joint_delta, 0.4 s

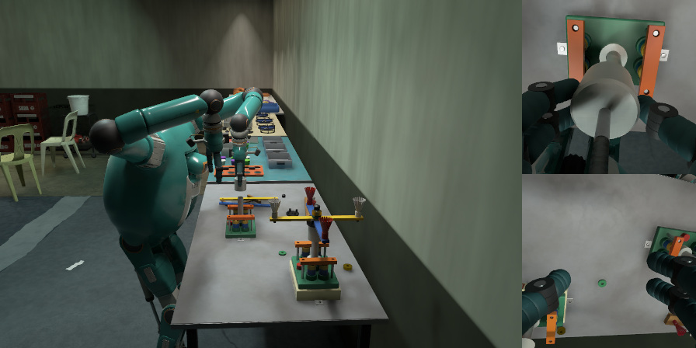R joints 89 112 -51 119 129 -96 -76, 314 -346 1137, -1 21 -98, -40 90 19, 60, tips 0 -39 145, 12 37 147, -12 38 146. L joints 123 38 -86 113 -70 76 18, 331 -25 1011, 0 1 -100, 18 -98 -1, 39, tips 0 27 145, 12 -30 146, -12 -28 146. Torso joints 464. Base. Camera 605 -1543 1506, -12 95 -29, 99 13 1

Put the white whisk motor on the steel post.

R499501499500500501498501t500500500i500500500m500500500 L489481490492481489505485t500464482i500532488m500531488 B500500500
